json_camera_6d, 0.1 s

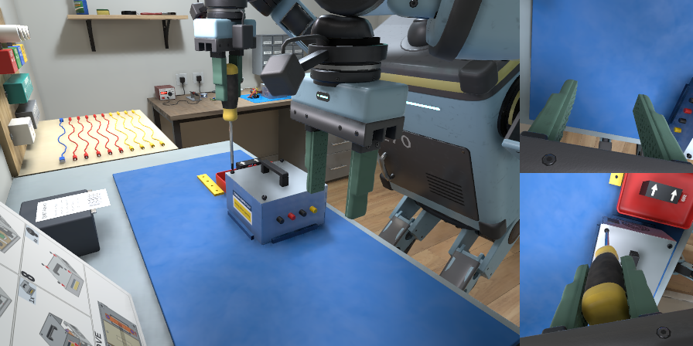R -57 -148 606, -1 91 42, 56 -34 75, 29. L 81 22 361, 2 92 40, -48 -35 81, 55. Base. Camera 365, -1 -92 -40
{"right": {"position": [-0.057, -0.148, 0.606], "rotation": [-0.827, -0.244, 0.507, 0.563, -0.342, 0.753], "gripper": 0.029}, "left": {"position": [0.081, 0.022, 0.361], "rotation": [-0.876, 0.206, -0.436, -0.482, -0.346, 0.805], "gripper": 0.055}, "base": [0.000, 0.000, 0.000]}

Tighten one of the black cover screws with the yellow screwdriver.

{"right": {"position": [-0.057, -0.149, 0.606], "rotation": [-0.996, -0.052, 0.077, 0.091, -0.405, 0.910], "gripper": 0.000}, "left": {"position": [0.081, 0.022, 0.361], "rotation": [-0.876, 0.206, -0.436, -0.482, -0.346, 0.805], "gripper": 0.055}, "base": [0.000, 0.000, 0.000]}
